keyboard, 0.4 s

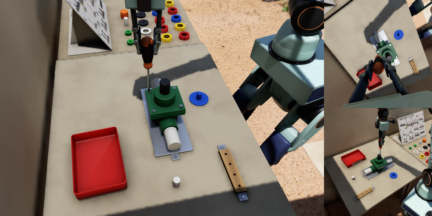R -38 448 642, -1 100 0, 100 1 -4, 32. Base. Camera 717, 0 74 67, 100 -1 0

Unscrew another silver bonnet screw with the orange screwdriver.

> a1 r1 w1 q48 x8
